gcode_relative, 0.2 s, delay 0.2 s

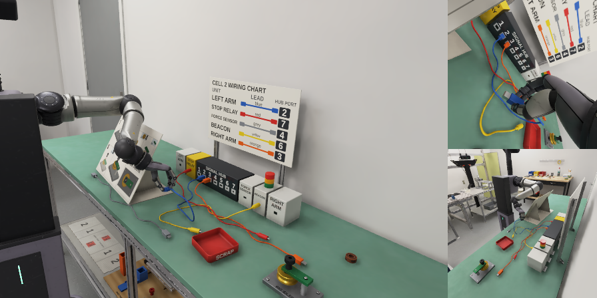R -243 -472 107, -22 -16 -96, -3 -98 18, 13, tips 12 27 104, 18 51 106, 3 54 104, -10 51 101. Base. Camera -1161 -115 585, 79 -52 -32, -53 -84 4

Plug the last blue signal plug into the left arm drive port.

G91 G1 X10.6 Y-45.7 Z3.9 A1.8 B-2.6 C-0.7 S0.0
